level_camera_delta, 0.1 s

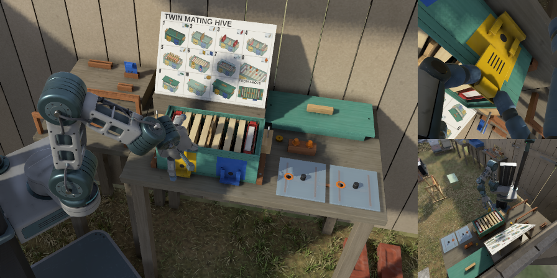R -77 1055 1024, 10 81 58, -99 0 17, 30, tips 0 -24 157, 99 0 155, 0 24 157, -98 0 156. Base. Camera 1223, 1 70 71, 100 -2 0

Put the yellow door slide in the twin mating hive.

R503521512499500500485t500512494i500500500m500480490r500500500 B500500500
